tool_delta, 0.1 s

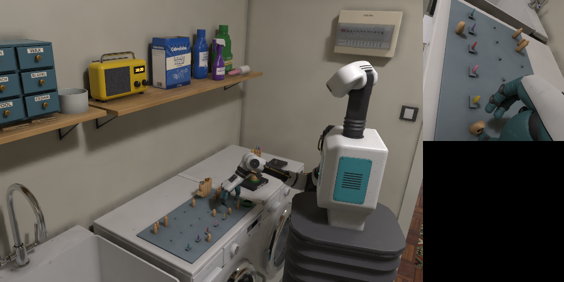R 114 843 1415, 0 100 0, -89 0 -46, 29, tips 15 25 124, 24 69 125, 6 69 125, -10 40 66, -22 39 60. Base. Camera 1761, 1 35 94, 100 -3 0

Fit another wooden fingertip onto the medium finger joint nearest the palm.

R500501519500500500501t500500500i500500500m500500500r500501500l500500500 B500500500
